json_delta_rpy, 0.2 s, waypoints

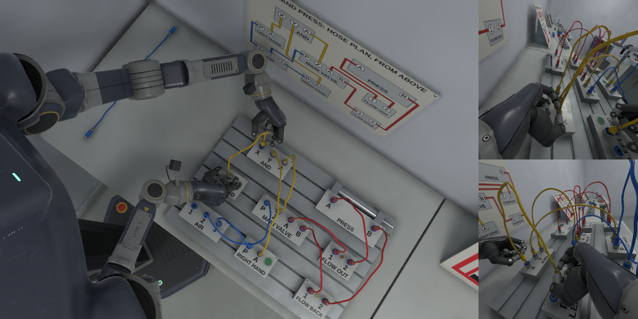R 370 -21 65, 73 27 -62, 46 -87 16, 2, tips 19 34 107, 19 57 108, 7 45 63, -10 43 56, -22 42 51. L 498 11 69, -62 -45 -64, -62 78 4, 1, tips 17 -35 106, 22 -58 108, 7 -45 63, -10 -44 56, -22 -42 51. Base. Camera 292 -204 1237, 10 17 -98, 87 -49 0

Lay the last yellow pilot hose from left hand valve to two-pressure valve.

{"right": {"position": {"x": -0.1, "y": -0.3, "z": -5.1}, "rotation": {"roll": -0.1, "pitch": 0.3, "yaw": 0.0}, "grip": 0.00, "thumb": {"thumb_x": 1.3, "thumb_y": 24.6, "thumb_z": -17.1}, "index": {"index_x": 4.6, "index_y": -23.1, "index_z": -17.3}, "middle": {"middle_x": 0.0, "middle_y": 0.0, "middle_z": -0.1}, "ring": {"ring_x": -0.1, "ring_y": 0.1, "ring_z": -0.2}, "little": {"little_x": 0.3, "little_y": 0.0, "little_z": -0.1}}, "left": {"position": {"x": 0.4, "y": 0.0, "z": -5.9}, "rotation": {"roll": 0.1, "pitch": -0.1, "yaw": 0.0}, "grip": 0.00, "thumb": {"thumb_x": 2.8, "thumb_y": -11.2, "thumb_z": -5.2}, "index": {"index_x": -0.6, "index_y": 11.8, "index_z": -8.2}, "middle": {"middle_x": 0.0, "middle_y": 0.0, "middle_z": 0.1}, "ring": {"ring_x": -0.1, "ring_y": 0.0, "ring_z": -0.1}, "little": {"little_x": 0.3, "little_y": 0.0, "little_z": 0.2}}}
